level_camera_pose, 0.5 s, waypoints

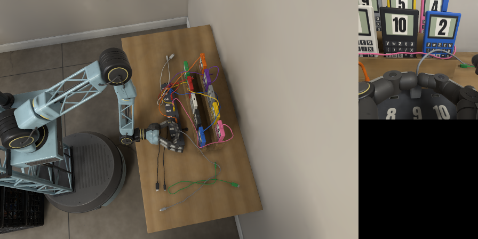R -5 1347 433, 100 4 7, 7 -1 -100, 0, tips 0 -13 159, 30 95 176, 0 7 161, -30 95 176. Base. Camera 1420, 0 94 35, 100 0 0
R499837358600504507507499400000t500500500i500500500m500500500r500500500 B500500500

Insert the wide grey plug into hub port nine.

R499836358600504507507498400000t500503496i500510494m500494494r500510495
